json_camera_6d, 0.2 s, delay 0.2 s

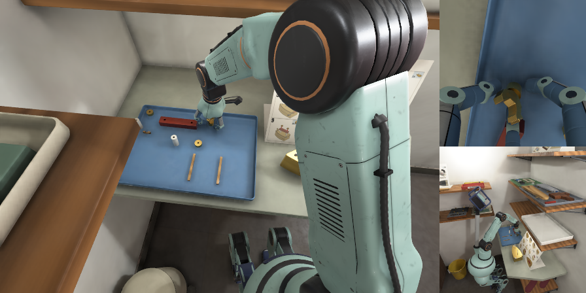R -33 -97 728, -7 38 92, -34 86 -38, 34, tips 0 -24 147, 22 13 147, -22 12 146. Base. Head -7 59. Camera 597, 0 -52 -86
{"arm": {"position": [-0.033, -0.097, 0.728], "rotation": [0.938, 0.338, -0.070, -0.338, 0.860, -0.381], "gripper": 0.034, "thumb": [0.000, -0.024, 0.147], "index": [0.022, 0.013, 0.147], "middle": [-0.022, 0.012, 0.146]}, "base": [0.000, 0.000, 0.000], "head": [-0.114, 1.029]}

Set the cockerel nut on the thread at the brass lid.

{"arm": {"position": [-0.033, -0.097, 0.728], "rotation": [0.938, 0.338, -0.070, -0.338, 0.861, -0.381], "gripper": 0.022, "thumb": [0.000, -0.017, 0.147], "index": [0.017, 0.009, 0.146], "middle": [-0.017, 0.010, 0.146]}, "base": [0.000, 0.000, 0.000], "head": [-0.114, 1.028]}
